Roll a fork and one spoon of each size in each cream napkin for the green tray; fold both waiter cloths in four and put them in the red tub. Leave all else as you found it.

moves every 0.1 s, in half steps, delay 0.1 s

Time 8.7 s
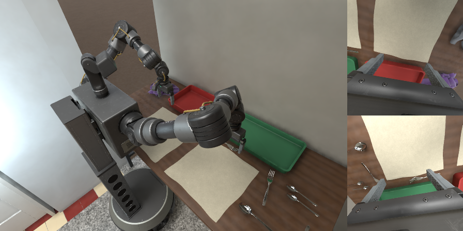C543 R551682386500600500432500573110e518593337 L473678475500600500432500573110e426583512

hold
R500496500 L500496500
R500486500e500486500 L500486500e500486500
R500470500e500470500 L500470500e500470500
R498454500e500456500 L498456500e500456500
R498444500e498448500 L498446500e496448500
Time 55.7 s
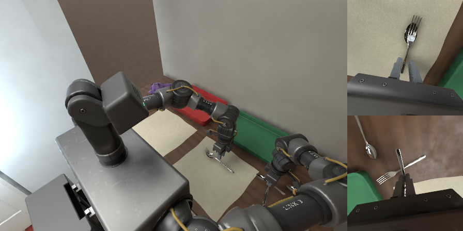C543 R595714351500600501427500432005e595614298 L546716392495600496573506568020e497622414

R457502543e483498545 L465492571506498494500
R450504552e478500558 L458490585506498494500
R444504554e476506558 L455488592506500494500
R442504555 L457488591506500494500
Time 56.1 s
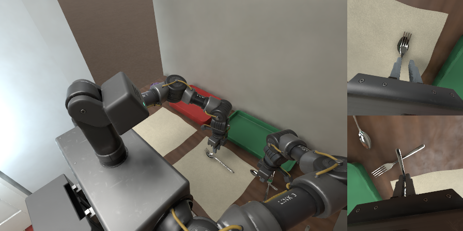C543 R588715358500600501427500432005e592614306 L540714404499600499573502569020e489620424

R442504556 L459490589506500494504
R440504561 L464492581506500494500e448482550
R435506563 L467496573506500496507
R429508568500500498500 L473498564504500496500
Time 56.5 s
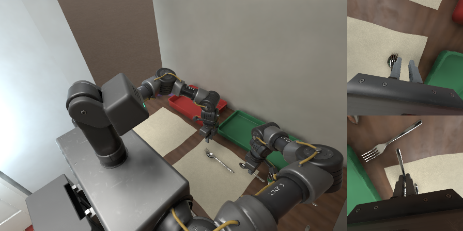C543 R577716369500600500427500432005e587617316 L532712420503600502572496569021e478617436

R427508570 L476500558502500498503
R425508572 L478498556502500498500
R429508568 L480498554502500498500
R438512559 L482500548
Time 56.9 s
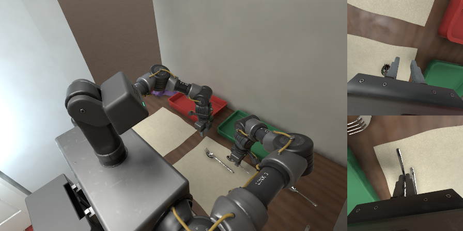C543 R564717382500600500427500432005e577620330 L528712432505600504573493568030e471616441

R449518548 L487500537502500498500
R468526528500500500500 L492500523
R485530515
R498526504
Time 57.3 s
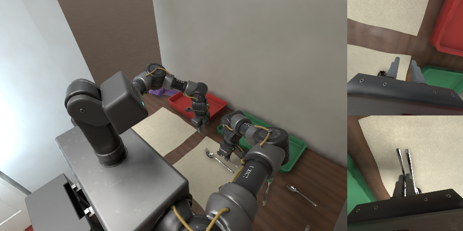C543 R554721391500600500427500432005e567624339 L525712440506600505572492568030e467615444

R500520500
L500500500
hold
hold
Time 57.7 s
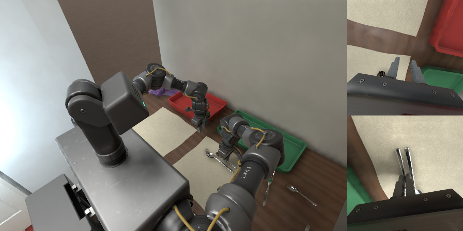C543 R553725392500600500427500432005e565626340 L525712440506600505572492568030e467615445

hold
hold
R492500503e494494506
R484498505
R475496508
